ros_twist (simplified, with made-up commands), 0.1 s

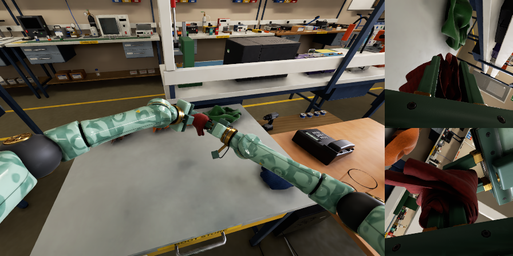R 653 -60 956, 71 70 3, -52 50 70, 4. L 684 -43 948, 60 -60 -53, 37 -38 85, 26. Base. Head -3 40. Camera 179 -4 1316, 76 -4 -64, -5 -100 0

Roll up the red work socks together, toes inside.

right_twist: {linear: {x: 0.000, y: 0.000, z: 0.000}, angular: {x: 0.00, y: 0.00, z: 0.00}}
right_gripper: {position: 0.000}
left_twist: {linear: {x: 0.000, y: 0.000, z: 0.000}, angular: {x: -0.03, y: 0.02, z: 0.00}}
left_gripper: {position: 0.021}
cmd_vel: {linear: {x: 0.000, y: 0.000}, angular: {z: 0.00}}
head: {pan: 0.00, tilt: 0.00}
